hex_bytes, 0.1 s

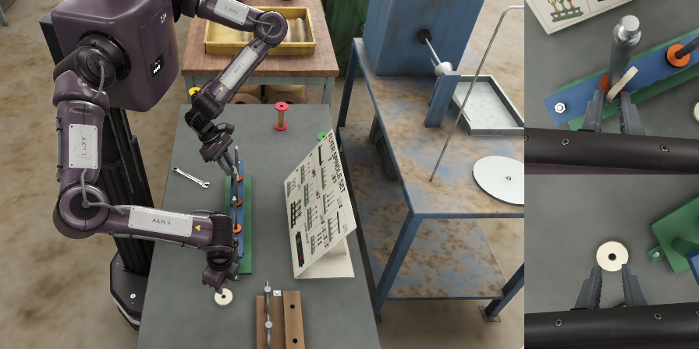R -91 1051 598, -1 100 1, 43 0 90, 24. L -86 998 993, 46 86 -24, -46 0 -89, 17. Base. Camera 1124, 1 72 70, 100 -2 0

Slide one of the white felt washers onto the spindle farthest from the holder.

800800800800800800C947F58037FD800800800DF17FC803801
